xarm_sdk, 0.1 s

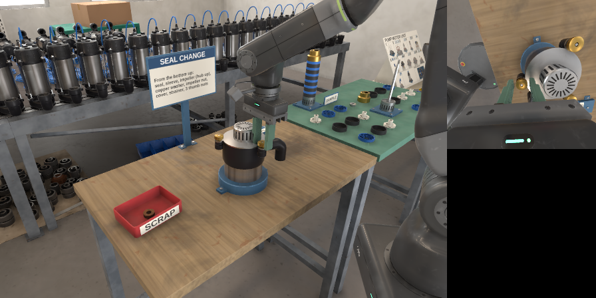R 408 -230 157, 0 0 -100, 68 -73 0, 33. Camera 400 492 534, 13 -86 -49, -99 -15 -1
arm.set_servo_cartesian([408.0, -230.0, 157.0, 180.0, -0.1, 43.2])
arm.set_gripper_position(255)

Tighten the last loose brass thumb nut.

arm.set_servo_cartesian([408.0, -230.1, 157.0, 180.0, -0.1, 43.1])
arm.set_gripper_position(0)
